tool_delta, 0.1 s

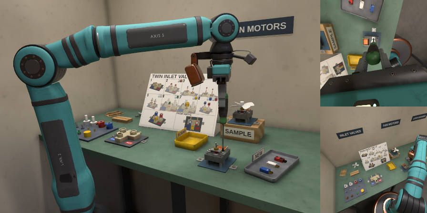R 188 187 756, 0 100 0, -32 0 -95, 31. Camera 411, -2 24 97, 100 7 0

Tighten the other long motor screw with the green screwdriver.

R500500502499500562491
